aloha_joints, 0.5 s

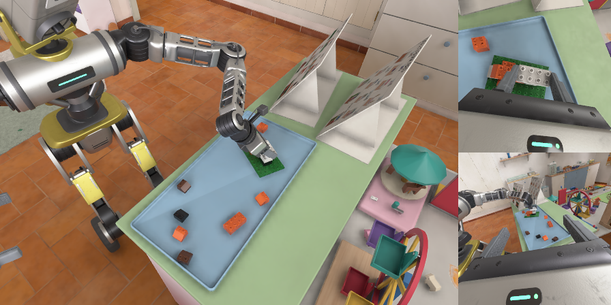R joints 44 48 -5 89 -53 89 -51, 456 -239 343, 10 98 -17, 99 -10 3, 110. L joints 67 55 -77 101 -139 106 115, 478 391 87, 18 62 -77, 96 -28 0, 62. Torso joints 322. Base. Camera 856 -93 774, -49 42 -76, 65 76 0
[1.175, 0.956, -1.344, 1.770, -2.434, 1.843, 2.006, 0.56, 0.766, 0.839, -0.091, 1.557, -0.926, 1.545, -0.894, 1.00, 0.322, 0.000, 0.000, 0.000]

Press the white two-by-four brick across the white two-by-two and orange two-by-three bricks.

[1.162, 0.953, -1.346, 1.767, -2.442, 1.836, 2.016, 0.48, 0.765, 0.838, -0.091, 1.558, -0.926, 1.545, -0.894, 1.00, 0.322, 0.000, 0.000, 0.000]
